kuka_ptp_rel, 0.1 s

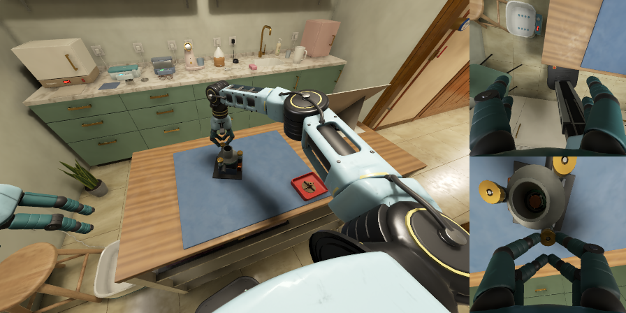R joints 94 26 -106 51 -78 82 133, 618 -241 117, -1 0 -100, 35 94 0, 17, tips 18 -16 131, 19 17 131, -19 6 127, -19 -6 127. L joints 131 63 -104 125 -62 98 -28, 353 213 296, 0 0 -100, 0 -100 0, 112, tips 19 66 131, 19 -66 131, -19 -66 131, -19 66 131. Torso joints 739. Base. Head -28 47. Camera 125 -38 579, 60 -33 -73, -47 -88 0

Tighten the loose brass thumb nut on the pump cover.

R: PTP_REL {A1 0.22, A2 0.63, A3 -0.22, A4 0.92, A5 0.06, A6 -0.17, A7 7.76}
R: GRIP(2.7)
